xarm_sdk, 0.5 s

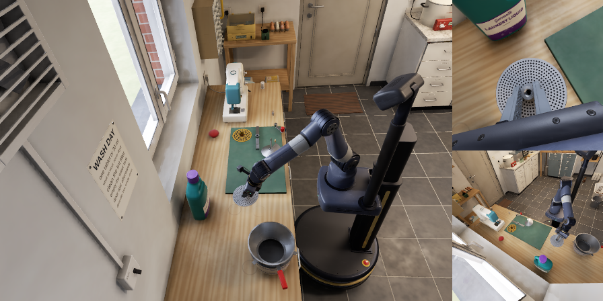R 553 257 176, 41 -11 -91, -14 -99 6, 21. Base. Camera 374 1144 1371, 19 -69 -70, -98 -16 -10
arm.set_servo_cartesian([553.2, 256.5, 176.3, 176.5, -24.6, -6.8])
arm.set_gripper_position(163)
base.move(0.0, 0.0, 0.0)

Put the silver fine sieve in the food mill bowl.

arm.set_servo_cartesian([487.4, 365.6, 193.6, 177.8, -26.6, 0.9])
arm.set_gripper_position(0)
